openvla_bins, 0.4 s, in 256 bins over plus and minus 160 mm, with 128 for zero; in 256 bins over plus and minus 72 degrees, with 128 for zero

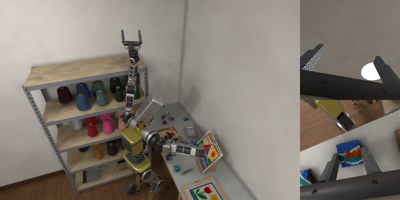R 186 547 1729, -19 82 54, -15 -57 81, 47. L -131 -462 1215, -6 -76 -65, -97 -11 22, 110. Base. Camera 1473, -3 -82 -58

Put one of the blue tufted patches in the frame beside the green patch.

126 104 116 128 128 128 97 128 128 128 128 128 128 255 128 128 128
